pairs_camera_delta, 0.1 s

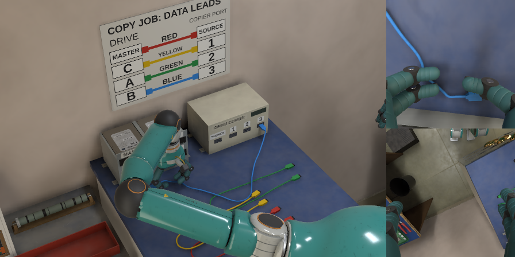R 551 -25 1536, 3 78 63, -100 5 -1, 126, tips 0 -75 146, 12 74 147, -12 74 147. L -62 167 1806, 3 78 62, -83 37 -42, 26, tips 0 23 130, 12 -21 131, -12 -21 130. Base. Camera 1290, -4 -78 -63

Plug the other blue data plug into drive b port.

R: position x=+0 y=+0 z=+0 | L: position x=-9 y=-7 z=+6 rotation rx=-0.2 ry=-5.0 rz=-4.0 grip=+1 thumb thumb_x=+0 thumb_y=+0 thumb_z=+0 index index_x=+0 index_y=-1 index_z=+0 middle middle_x=+0 middle_y=-1 middle_z=+0 | base forward=+0 left=+0 turn_left=+0.0
